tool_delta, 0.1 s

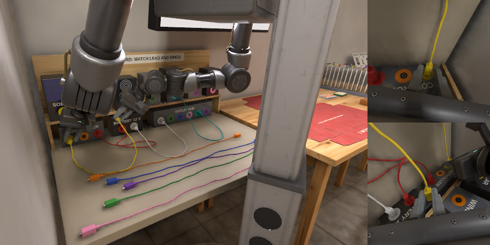R -252 324 838, -71 70 4, -65 -64 -41, 14. L -422 385 776, -48 86 18, -80 -34 -50, 25. Base. Camera 437, 1 38 93, 100 -2 0

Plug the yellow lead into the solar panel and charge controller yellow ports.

R506521510500499500486 L520502474505502499500
